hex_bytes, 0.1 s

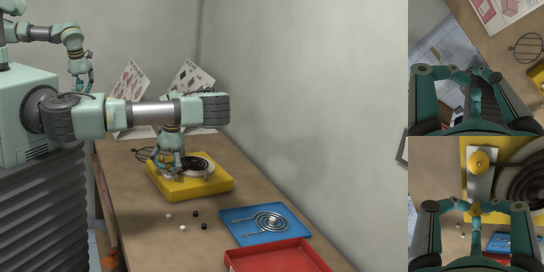R -66 669 1226, 0 100 0, 100 0 1, 20, tips 0 -20 132, 14 10 132, -15 9 131. L -435 517 1553, 13 97 22, 95 -18 23, 10, tips 0 -1 147, 16 -9 108, -17 -9 108. Base. Camera 756, 3 40 92, 100 -8 0

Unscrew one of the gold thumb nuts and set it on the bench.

8067FD77580A80A80BF61800800800800800800800800800800800800800800800EE6800800800800800800800800800800800800
